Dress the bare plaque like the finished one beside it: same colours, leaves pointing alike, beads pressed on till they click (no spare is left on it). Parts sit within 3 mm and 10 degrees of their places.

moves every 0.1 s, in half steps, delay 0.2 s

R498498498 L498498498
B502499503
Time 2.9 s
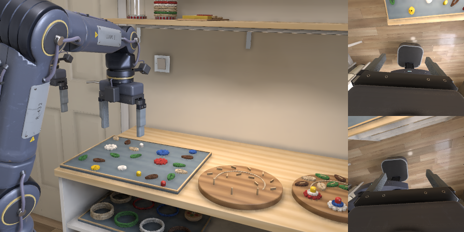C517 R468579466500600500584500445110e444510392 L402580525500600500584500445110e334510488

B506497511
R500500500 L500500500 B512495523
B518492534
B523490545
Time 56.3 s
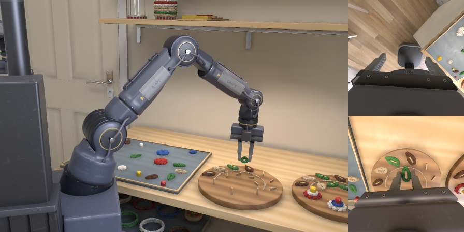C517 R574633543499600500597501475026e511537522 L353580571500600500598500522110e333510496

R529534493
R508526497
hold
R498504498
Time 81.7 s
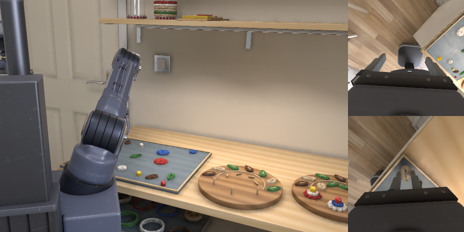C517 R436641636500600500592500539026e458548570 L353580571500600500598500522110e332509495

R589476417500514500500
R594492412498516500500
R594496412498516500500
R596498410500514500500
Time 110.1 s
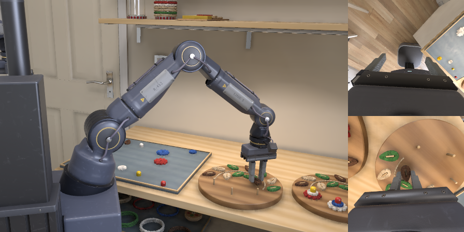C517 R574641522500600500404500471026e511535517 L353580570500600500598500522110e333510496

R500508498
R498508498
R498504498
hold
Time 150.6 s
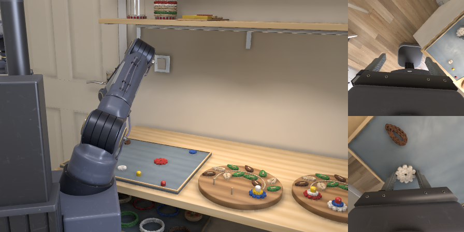C517 R434647610500600500561500421054e471539562 L353580570500600500598500522110e332510495

hold
R502478498500500500494
R505454495
R526434475500502500500
R550428451500506500500
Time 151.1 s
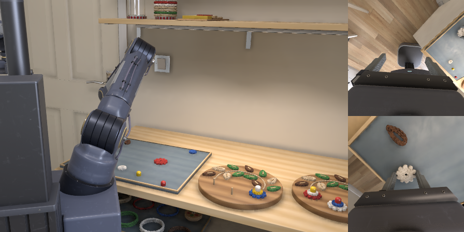C517 R434644610500600500561500421054e471538561 L353580571500600500598500522110e332510495

R575446430500510500500e549446418
R587476418500510500500
R594492410500510500500
R596498408498512500500
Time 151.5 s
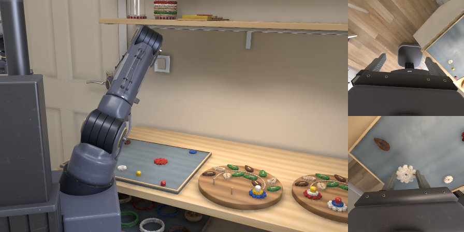C517 R446632598500600501557500418054e478528547 L353580570500600500598500522110e332510495

R594498410498512500500
R596498408500510500500
R596498408500510500500
R594500410498512498500
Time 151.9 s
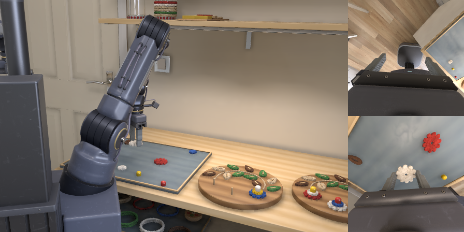C517 R467632579500600500550500413054e485519529 L353580571500600500598500522110e333510496

R594500410498512498500
R594498410500510500500
R596498410500510500500
R594498410500512498500
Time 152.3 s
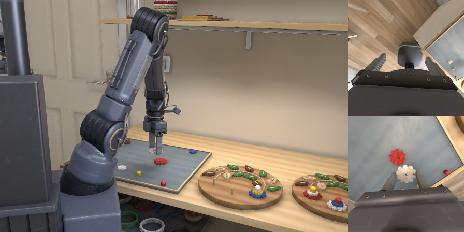C517 R488632560500600500542500409054e483513512 L353580571500600500598500522110e333510496

R596498408500512498500
R592498411500510500500
R594498412500510500500
R594498410498510498500
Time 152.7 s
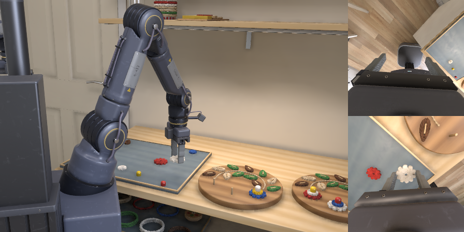C517 R509632541500600501534501406054e479510505 L353580570500600500598500522110e333510496

R594500410498510498500
R596500410500510500500
R592500411500510500500
R588500413500510498500
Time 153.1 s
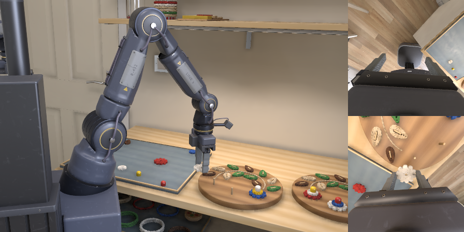C517 R529632522500600500526500404054e482512506 L353580570500600500598500522110e333510496

R575506428500508498500e549526500
R557512445500506498500
R529518469
R510522488
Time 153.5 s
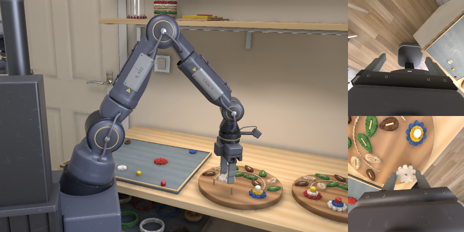C517 R547633506500600500520500402054e492517508 L353580570500600500598500522110e333510496

R500514498
hold
hold
hold
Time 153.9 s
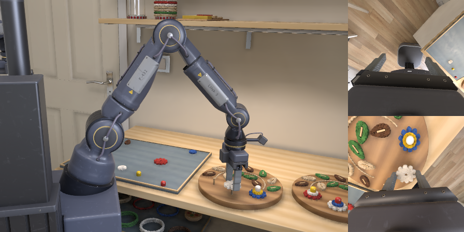C517 R550637503500600500519500402054e497520508 L353580570500600500598500522110e333509496

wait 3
R500500498
R500504500
R500506500
R500508498
R500508498
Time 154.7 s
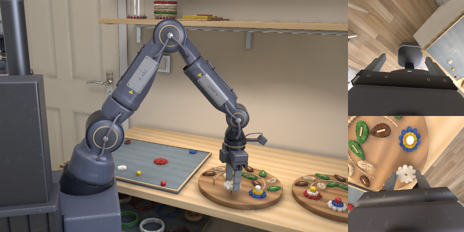C517 R550637504500600500519500402054e497520508 L353580570500600500598500522110e333510496

R500508498
R500510498500500500500
R500510498
R500508498
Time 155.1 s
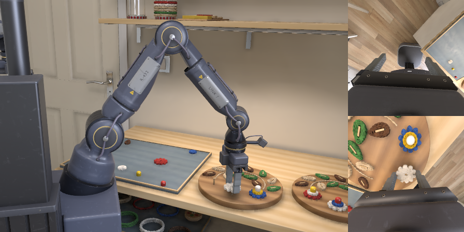C517 R550639504500600500519500402054e499521508 L353580570500600500598500522110e333510496

R500508498
R500510498
R500510498
R498508498
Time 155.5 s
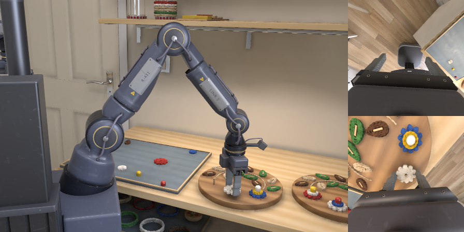C517 R550642504500600500519500402054e501523509 L353580570500600500598500522110e333510496

R498508500
R498508500
hold
R498498498
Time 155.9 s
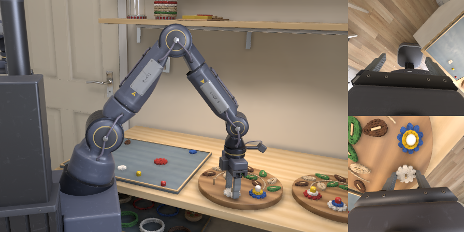C517 R550644504500600500519500402054e502524509 L353580570500600500598500522110e333509496

hold
R500498498
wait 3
R500498498500500500510
R500498498500500500504
hold
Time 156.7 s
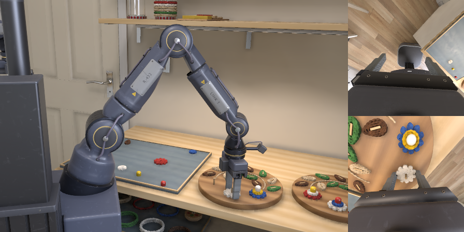C517 R550644504500600500519500402054e502524509 L353580570500600500598500522110e333510496

hold
hold
hold
R498496498
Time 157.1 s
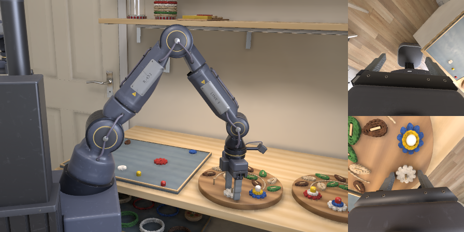C517 R550644504500600500519500402058e502524509 L353580570500600500598500522110e333510496

R498478500
R495458507500498500500
R486446537500490500500
R478444573500482500484
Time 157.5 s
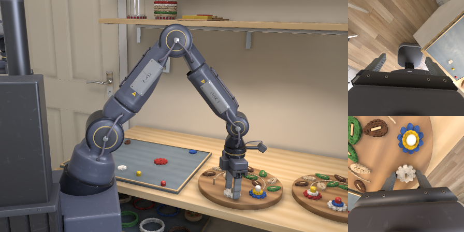C517 R550642504500600500519500402058e501523509 L353580570500600500598500522110e333510496

R473464600500476500500
R469484615500472500500
R466496622500470500500
R466498622500470500500
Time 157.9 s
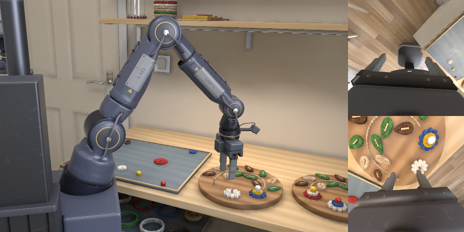C517 R546632518500600500531500405058e492517510 L353580570500600500598500522110e333509496

R466498622502470502500
R466498622502470502500
R466500620500470500500
R466498622500470500500
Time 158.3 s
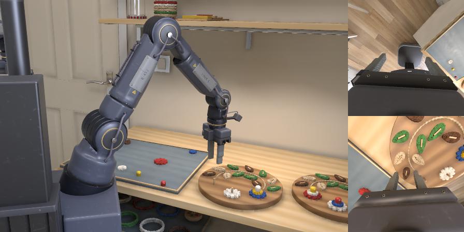C517 R539632544500600500551500414042e492518515 L353580571500600500598500522110e333509496

R466498622502470500500
R468498617502472500500e515530548
R467500615502472500500e515536552
R470504609502474500500
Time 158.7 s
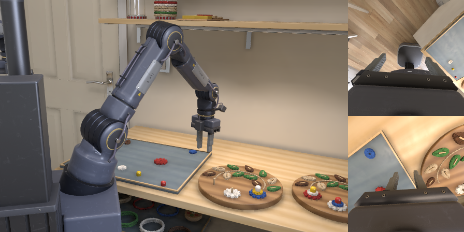C517 R531632574500600500571500430042e495525527 L353580571500600500598500522110e333509496

R473516590500478500500
R480526562500484500500
R490528534502490500500
R497522509
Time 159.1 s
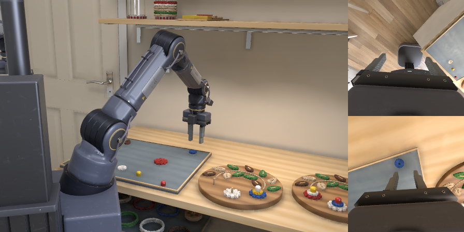C517 R526633594500600499582500442042e496531536 L353580571500600500598500522110e333510496

R500512498
hold
hold
hold
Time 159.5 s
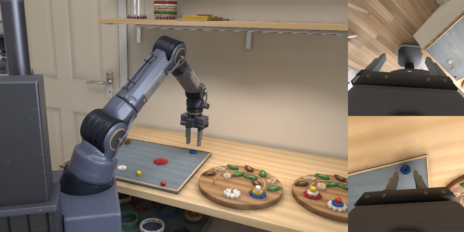C517 R524639599500600500584500446042e497535541 L353580570500600500598500522110e332510496

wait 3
R497516496
R495536497
R497538496
R497528496
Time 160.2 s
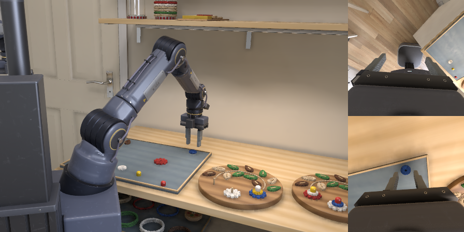C517 R524640599500600500584500446042e498535541 L353580570500600500598500522110e333510496

R497516496
R500506498500500500485
R500500498
hold
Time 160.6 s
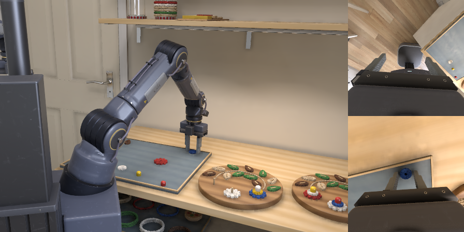C517 R524647599500600500584500446042e499539543 L353580571500600500598500522110e332510496

hold
hold
hold
R498498498500500500492
hold
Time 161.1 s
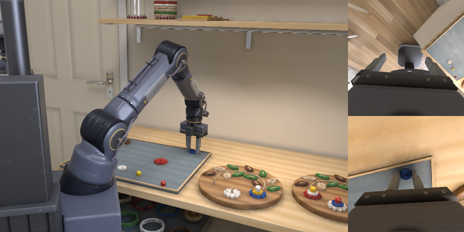C517 R524647599500600500584500446033e499539543 L353580571500600500598500522110e332510496

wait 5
R498496498
hold
hold
hold
R499478496
R501454492500502500500
R506432466500508500500
R515428434500514500500
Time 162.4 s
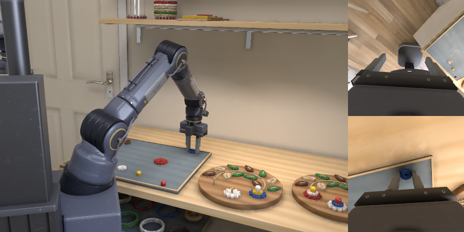C517 R524646599500600500584500446033e498538543 L353580571500600500598500522110e332510496

R525444402500522500500
R530472383500528500500
R531492377500530500500
R531498375500528500500
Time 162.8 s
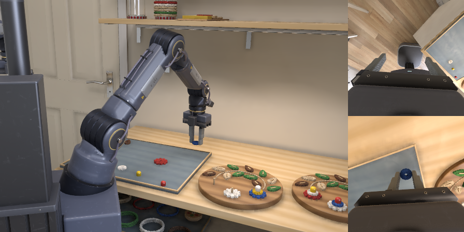C517 R527633586500600500578500437033e495527531 L353580570500600500598500522110e332510496

R531498375500528500500
R531498375498530500500
R533498374498530500500
R531498375500528500500
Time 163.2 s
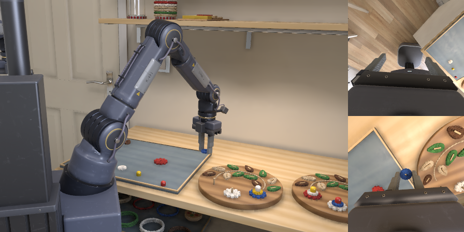C517 R535632556500600501560500420033e492519517 L353580570500600500598500522110e333510496

R532498372500530500500
R531498377500530500500
R530500379500528500500
R528500383500526498500
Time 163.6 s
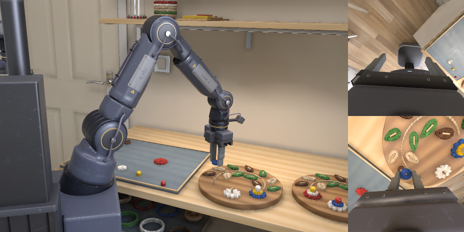C517 R542632533500600500543500410033e491517512 L353580570500600500598500522110e333510496

R525506400498522498500e520508484
R519512424498518500500
R511518457500510500500
R503520485
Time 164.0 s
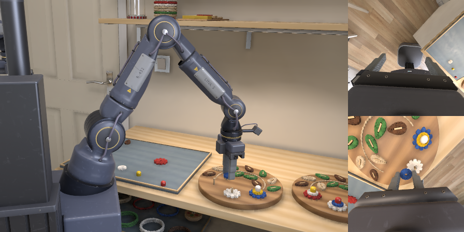C517 R548632509500600500525500403033e493518508 L353580570500600500598500522110e333509496

R498514498
hold
hold
hold
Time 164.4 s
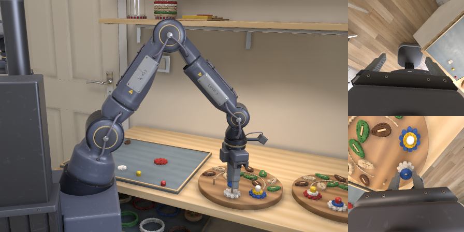C517 R550636503500600500521500402033e497520508 L353580570500600500598500522110e333509496

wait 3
R500500500
R500502500
R500506500
R500508498
R500510498
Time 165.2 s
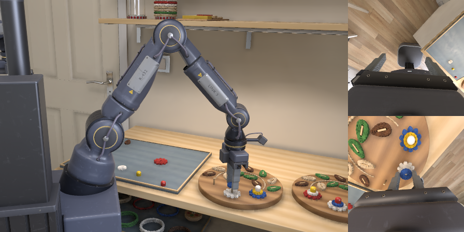C517 R550637504500600500521500402033e497520508 L353580570500600500598500522110e333509496

R498510498
R498510498
R500510498
R500510498
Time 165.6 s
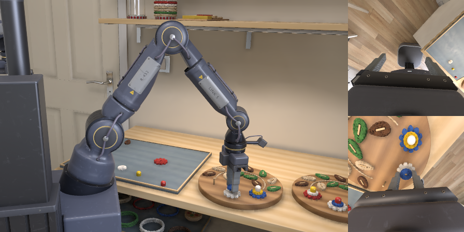C517 R550640504500600500521500402033e499522509 L353580570500600500598500522110e333509496

R500510498
R500506498
hold
hold
